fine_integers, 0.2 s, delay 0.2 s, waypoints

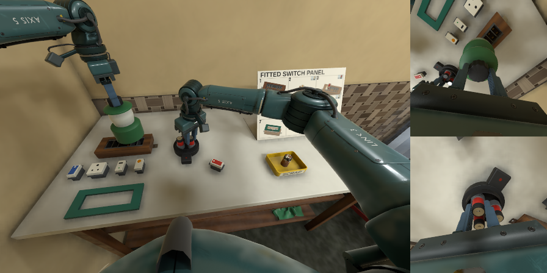R 540 -17 865, 11 7 -99, -61 79 -1, 25. L 583 220 1035, 0 0 -100, 89 46 0, 41. Base. Head -9 41. Camera 112 -12 1250, 74 -11 -66, -15 -99 0
53979,-1669,86453,-9680,28545,521,2491,58304,22045,103546,-16364,-26783,-2,4073,0,0,0,-1490,7202

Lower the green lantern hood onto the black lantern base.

53981,-1672,86453,-9849,28446,630,4191,58324,21951,103508,-16504,-26715,-11,3248,76,47,0,-1469,7187
